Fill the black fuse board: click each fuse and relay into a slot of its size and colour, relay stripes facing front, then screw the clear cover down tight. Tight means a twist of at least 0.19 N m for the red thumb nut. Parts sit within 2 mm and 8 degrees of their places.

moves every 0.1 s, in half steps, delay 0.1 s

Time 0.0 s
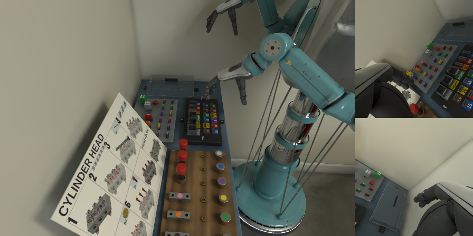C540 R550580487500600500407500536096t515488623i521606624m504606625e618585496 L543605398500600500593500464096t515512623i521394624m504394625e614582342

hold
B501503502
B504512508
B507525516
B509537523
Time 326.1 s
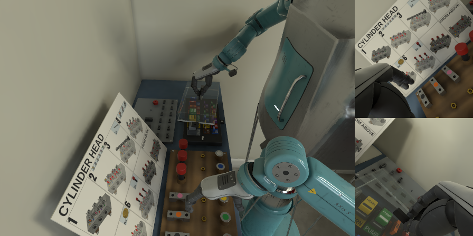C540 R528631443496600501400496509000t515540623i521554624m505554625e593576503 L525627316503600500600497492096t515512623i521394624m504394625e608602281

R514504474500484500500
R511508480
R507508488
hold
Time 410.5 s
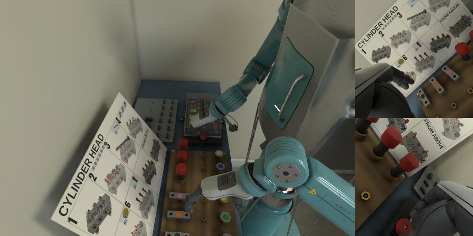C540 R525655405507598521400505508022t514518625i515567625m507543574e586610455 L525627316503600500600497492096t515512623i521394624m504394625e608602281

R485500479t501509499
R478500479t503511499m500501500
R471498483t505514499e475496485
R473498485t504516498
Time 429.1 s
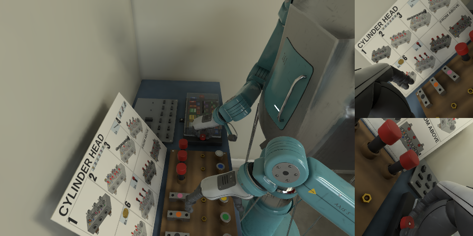C540 R527655404508596528404500528010t515528624i515562625m506545562e587612445 L525627316503600500600497492096t515512623i521394624m504394625e608602281

hold
hold
hold
R499500498500486500500t502512497i502490497
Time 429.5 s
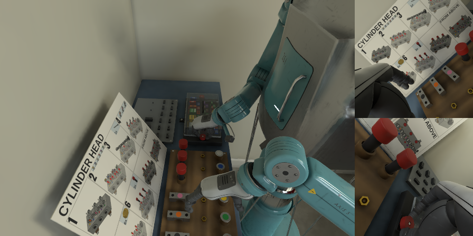C540 R527655404510596528405500532010t516528624i515562625m506545562e587612444 L525627316503600500600497492096t515512623i521394624m504394625e608602281

R499500498500470500500t500499500i500499500e496494537
R499498498500454500500i500501500
R501500497500446500500t499499500i500502500
R503502501500442500500t499499500i500503500
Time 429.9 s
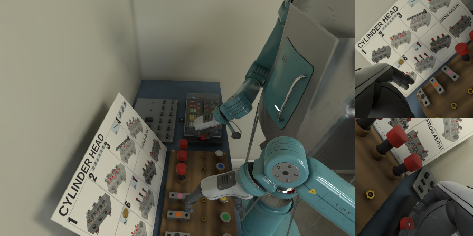C540 R527655404501596529400500503013t516526624i515563625m506545562e587611453 L525627316503600500600497492096t515512623i521394624m504394625e608602281

R504500502498442501500t499498500i500503500
R504500502498442501500e487476572
R503500501500446500500t499499499
R503500501500466500500
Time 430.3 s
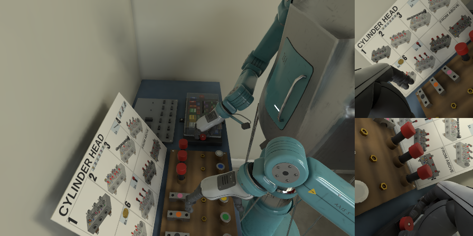C540 R527655404490596527406499466016t516524624i515566625m506545562e586607464 L525627316503600500600497492096t515512623i521394624m504394625e608602282

hold
R499500503499498498500
hold
Rt497499500
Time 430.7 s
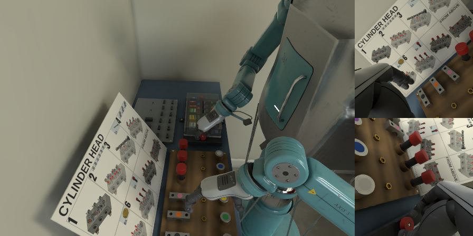C540 R527655403488596526410500457016t517525624i515566625m506545562e584605469 L525627316503600500600497492096t515512623i521394624m504394625e608602281

Rt497498501i500499501m500498512
Rt498498501i500497501
Ri500496500
Rt498499500i500493500
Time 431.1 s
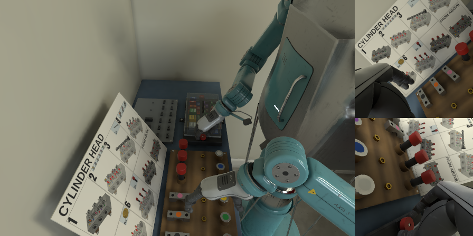C540 R527654403488596526410500457014t517524624i515564626m506543574e584605469 L525627316503600500600497492096t515512623i521394624m504394625e608602281

Ri501493500
Rt498504499i500496499
Rt499513497i502488495m500500498
Rt500522494i503480491m500500497
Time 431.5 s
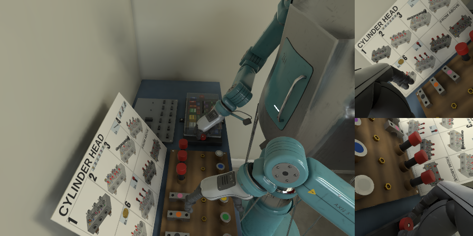C540 R527654403487596526410500457013t517524624i515561626m506543574e584605469 L525627316503600500600497492096t515512623i521394624m504394625e608602281

Rt501523493i504478490
Rt501523493i504477491m500500497
Rm500500497
R499502503503508501500m500500497
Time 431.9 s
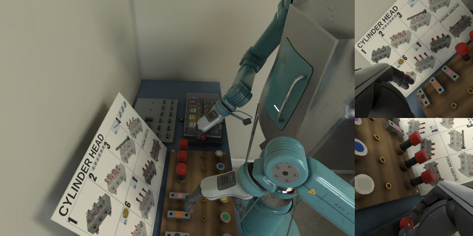C540 R527655403488596526410500457010t517527624i515560625m506544571e584605469 L525627316503600500600497492096t515512623i521394624m504394625e608602281

R499502503503518501500m500500497
R499502503500526500500
R499502503500532500500m500500497
R499502503500534500500
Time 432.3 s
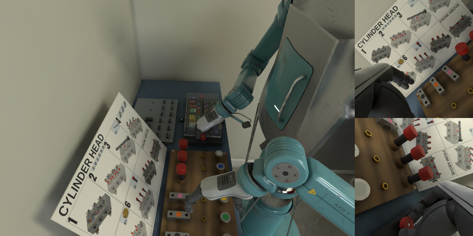C540 R527655404491596528405500470010t517527624i516561625m507544568e585607466 L525627316503600500600497492096t515512623i521394624m504394625e608602281

R499500503500534500500m500500497
R498502501502532499500
R498502501502532499500
R499500503500534500500m500501498e500506464
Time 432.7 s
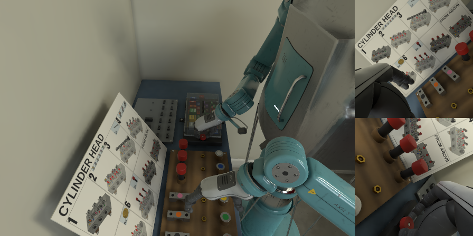C540 R527655404499596529400500497010t517527624i516560625m507544565e587611455 L525627316503600500600497492096t515512623i521394624m504394625e608602281

R499500503500534500500
R498502501500532500500
R498502501500530500500
R498500501500528500500
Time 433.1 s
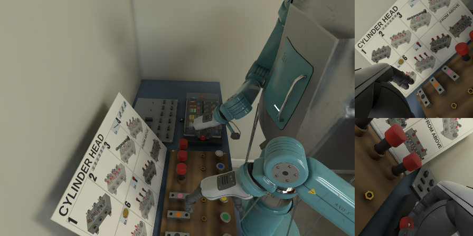C540 R527655404505596529402500518010t517527624i516561625m507545563e587611449 L525627316503600500600497492096t515512623i521394624m504394625e608602281

R500500500500524500500t501519494i503481492
Rt501517495i503483493
R500500500500504500500t500510498i502489497m500501499
Rt500509498i502490497
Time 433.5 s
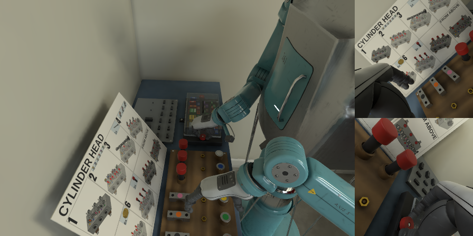C540 R527655404509596528405500531011t517527624i516561625m507545563e587612444 L525627316503600500600497492096t515512623i521394624m504394625e608602282

hold
hold
R501500502496490498500t500505499i501494498
R499500503492478498500t500501500i500500501
R501500504488470496500t500499500i500501500
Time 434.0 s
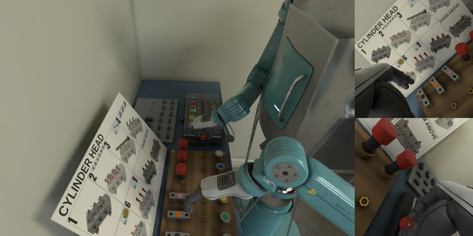C540 R527655404509596526404501527012t517526624i516562626m507546562e588612447 L525627316503600500600497492096t515512623i521394624m504394625e608602282

R501498504487468495500t499499500i500502500
R501498504491478497500t499498500i500502499
Rt500497500i500503500
Rt500496500i500503500
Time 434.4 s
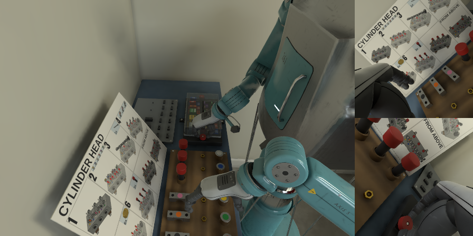C540 R527654405507598520401505509015t517524624i516564626m507546562e589611454 L525627316503600500600497492096t515512623i521394624m504394625e608602282

Rt499499500i499505500m500499505
Rt499502500m500498507
Rm500500507
R498502501t499502500m500500504
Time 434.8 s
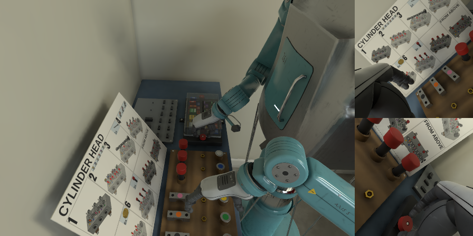C540 R527654405507598520401505509018t516523624i515569626m507544567e589611454 L525627316503600500600497492096t515512623i521394624m504394625e608602281

R486502507e486496507
R475500513i500499500m500500502
R480498506500500500500t499502500m499500503
R489500495t499506499
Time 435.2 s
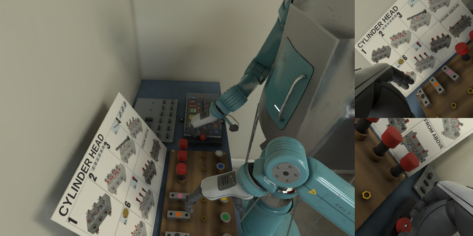C540 R525654405507598520400505508022t516519625i515569626m507544570e587610455 L525627316503600500600497492096t515512623i521394624m504394625e608602281

R491500487t500510499m500500504
R486500480t501511499
R479498480t503513499
R473498482t505516498
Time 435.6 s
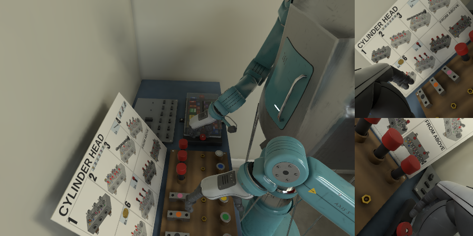C540 R524655403508598521401506509026t511515625i515569626m506544574e585611451 L525627316503600500600497492096t515512623i521394624m504394625e608602282

R470498482t506520497
R482498481t502521497
R532500480t500514497
R577500481t499498501
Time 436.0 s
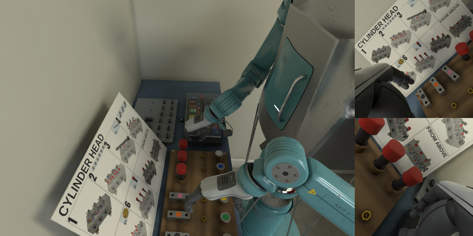C540 R520655399507598520401505509009t517532623i515569626m506544574e584611448 L525627316503600500600497492096t515512623i521394624m504394625e608602281

R566500501t498492502
R526500521t498491502
R499500527
R493500522t499497500e493496522
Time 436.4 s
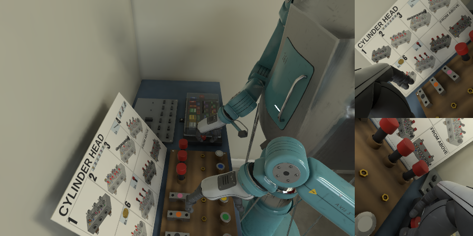C540 R531654399506598520400505508014t516527625i516568626m506544574e590612451 L525627316503600500600497492096t515512623i521394624m504394625e608602281

R494500526
R499502530
R503502529
R502502521i499495499
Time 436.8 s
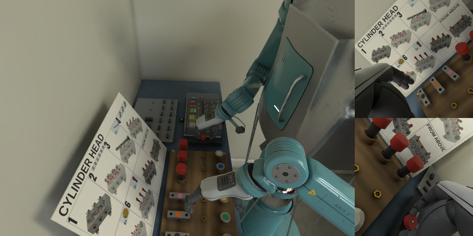C540 R530654404506598520400505508019t515525624i516573626m506544574e590611456 L525627316503600500600497492096t515512623i521394624m504394625e608602281

R479502512
R455504512i500494498
R462504504i500497499
R482502498i500500501m500500501
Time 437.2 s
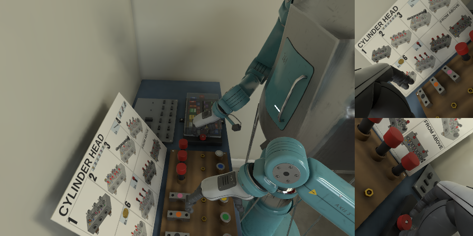C540 R525654405507598521400505508020t514520625i515568625m506543574e586610455 L525627316503600500600497492096t515512623i521394624m504394625e608602281

R493502497t501507499i500501501
Rt502509499
Rt502511499
Rt503512499
R494500499500498500500t503513499
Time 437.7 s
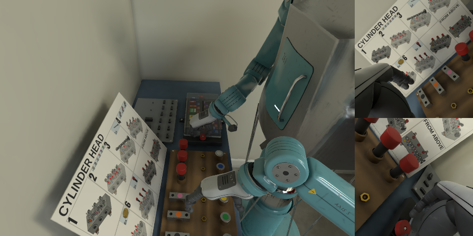C540 R525654405507598520401505509022t513518625i515568626m506543574e586611454 L525627316503600500600497492096t515512623i521394624m504394625e608602281

R496500498502490503500t504514498
R501502497503478505500t504514498
R505502497506468505500t504515497
R507502495507460507500t504515497
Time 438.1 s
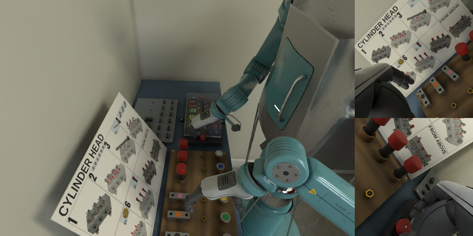C540 R526654405502597524400504494018t515523625i515568626m506543574e587610458 L525627316503600500600497492096t515512623i521394624m504394625e608602281

R508502494507458507500
R509502496507460507500e493484539
R503502498505474504500
R499502498501490502500t502507499
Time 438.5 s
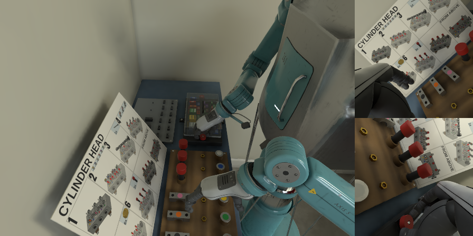C540 R528655404492596528405500470011t516529623i515568626m506543574e586608464 L525627316503600500600497492096t515512623i521394624m504394625e608602281

R496500498t501505499
Rt501504500
Rt500501500i500496500
Rt499498501i500494500
Rt499497501i500494500
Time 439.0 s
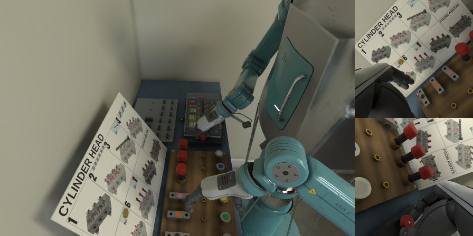C540 R528655404491596528405500468011t516529624i515566626m506543574e586607465 L525627316503600500600497492096t515512623i521394624m504394625e608602282

Rt499498500i500493500
Rt500506498i501495498m500500499
Rt501517495i502488495m500500497
Rt502525492i504481492
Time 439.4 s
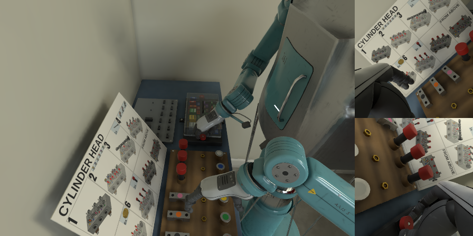C540 R527655404491596528405500468010t516528624i515562625m506543573e586607465 L525627316503600500600497492096t515512623i521394624m504394625e608602281

Rt502525492i504479492m500500497
Rm500500497
Rm500500497
Rm500500497
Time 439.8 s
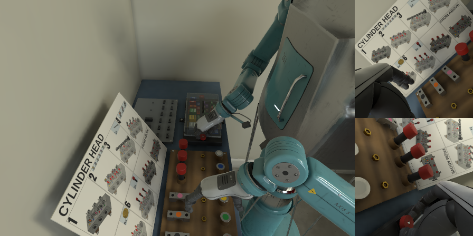C540 R527655404491596528405500468008t516529624i517562625m506543570e586607465 L525627316503600500600497492096t515512623i521394624m504394625e608602282

R499500498500508500500m500500497
R499500498500516500500
R499500498500520500500t503524492m500500497
R497500499500524500500
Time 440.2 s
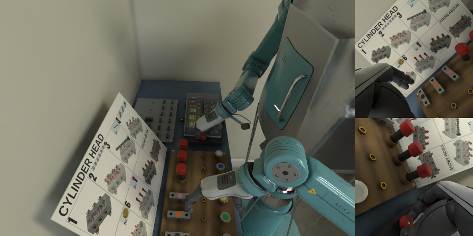C540 R527655404493596529403500477008t515529624i518562625m506544566e587608462 L525627316503600500600497492096t515512623i521394624m504394625e608602281

R497500499500528500500m500500497
R497500499500528500500
R497500499500528500500
R497500499500528500500t507524492m500501499
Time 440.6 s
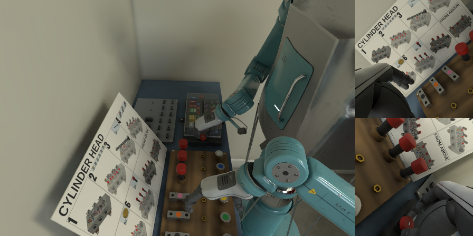C540 R527655404498596529400500495008t513529624i518561625m506544564e588610457 L525627316503600500600497492096t515512623i521394624m504394625e608602281

R497500499500528500500
R497500499502528499500
R497500499502528499500
R497500499500526500500t508524492i501481493m500501500e494502473
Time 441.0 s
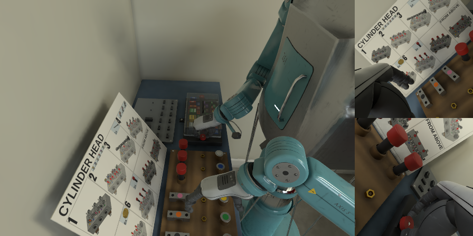C540 R527655404506596529402500518009t513529624i518561625m506544563e588612448 L525627316503600500600497492096t515512623i521394624m504394625e608602282

R497500499500524500500
R497498499500520500500
R497498499500512500500t509524492
Rt509525491
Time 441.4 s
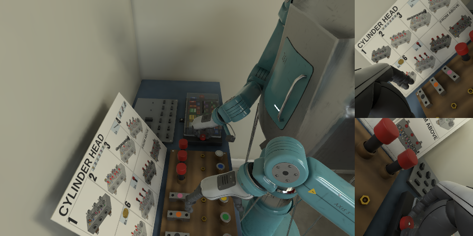C540 R527655404509596528405500530010t514529624i517561625m506545563e587612444 L525627316503600500600497492096t515512623i521394624m504394625e608602282

hold
hold
R499500498500486500500t505513497i501490497
R499500498500470500500t499500500i500499500
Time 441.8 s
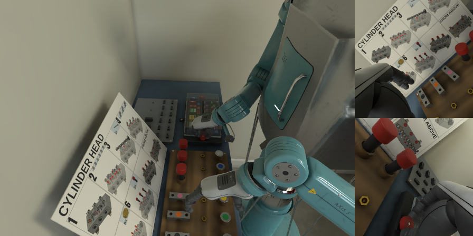C540 R527655404509596528404500528010t515528624i516561625m506545563e587612445 L525627316503600500600497492096t515512623i521394624m504394625e608602282

R502500499500456500500t500499500i500501500
R502500499500446500500t499499500i500502500
R503500501500442500500t500499500i500502500
R503500501500442500500t499498500i500502500e488480571
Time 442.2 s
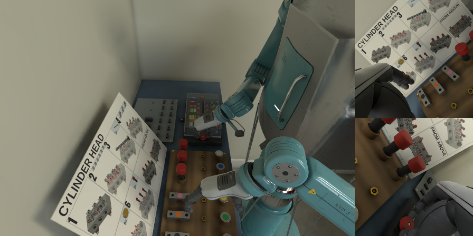C540 R527655404498596530400500491014t515525625i516564625m506545563e588610456 L525627316503600500600497492096t515512623i521394624m504394625e608602281

R504500502500444500500t499497499i500503499
R503500501500448500500i500502500
R501502502499466498500t499498500i500502500m500500501
R501502504
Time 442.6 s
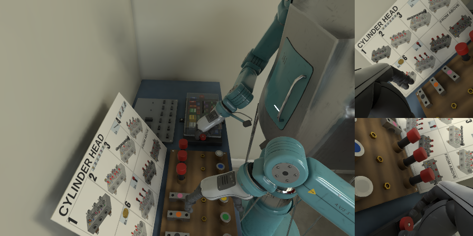C540 R527654403488596527410500457017t517524624i516567625m506545563e585606468 L525627316503600500600497492096t515512623i521394624m504394625e608602281

R501502504500498500500t497499500
Rt496498500
hold
Rt497502500i499498500m500498511
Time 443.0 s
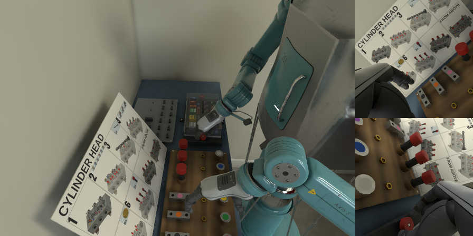C540 R527654403487596526410500456017t517524624i516567625m506545564e585606468 L525627316503600500600497492096t515512623i521394624m504394625e608602281

Rt498505500i499496500
hold
Rt498499500i500495500
Ri500495500
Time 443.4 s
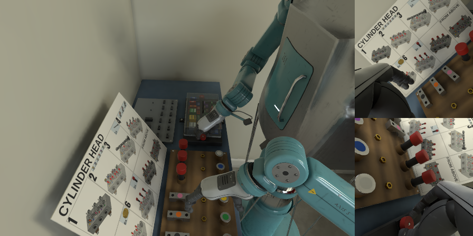C540 R527655403487596526410500456012t517526624i515563626m507543575e585606469 L525627316503600500600497492096t515512623i521394624m504394625e608602281

Rt499506499i501495499m500500499
Rt500516496i502488496m500500497
Rt500524492i503481492
Rt501524492i504479492m500500497
Rt501524492i504478491m500500497
R498500501500502500500m500500497
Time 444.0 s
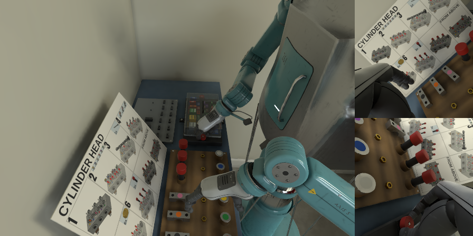C540 R527655404487596527410500456009t517529624i517562625m507543571e585606469 L525627316503600500600497492096t515512623i521394624m504394625e608602281

R498500501500510500500m500500497
R498502501500520500500t501521494i502481493m500500497
R498502501500526500500t500514496i500488496m500500497
R497500502500530500500t501513497i500490497m500500497
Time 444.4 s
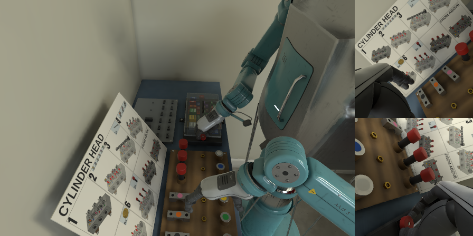C540 R527655404490596527406500465009t516528624i517562625m507544567e587607465 L525627316503600500600497492096t515512623i521394624m504394625e608602281

R498500504500532500500t503515496i501487496m500500497
R498500504500534500500t504518495i502485495e501510466
R498502504502534499500t505521494i503483494m500501498
R498500504502534499500t505523493i503481493
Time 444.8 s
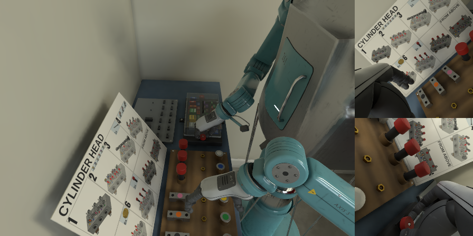C540 R527655404496596528401500488010t514528624i516562625m507544564e587610457 L525627316503600500600497492096t515512623i521394624m504394625e608602281

R498500504500534500500t506525491i503479491m500501499
R498502504500534500500
R498500504502534499500i502479492
R498500504502532499500t507525491
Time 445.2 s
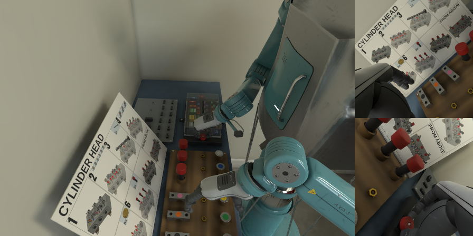C540 R527655404503596528400500509010t514528624i517561625m507545563e588611451 L525627316503600500600497492096t515512623i521394624m504394625e608602282

R499500503501530502500
R499500503501526502500
Rt509525491i502480492
R499500503502506499500
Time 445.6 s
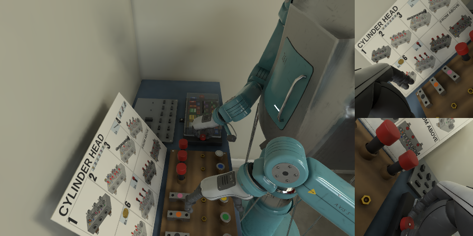C540 R527655404508596528404500529010t513528624i517561625m507545563e588612444 L525627316503600500600497492096t515512623i521394624m504394625e608602282

hold
Rt511526491
hold
R499500498
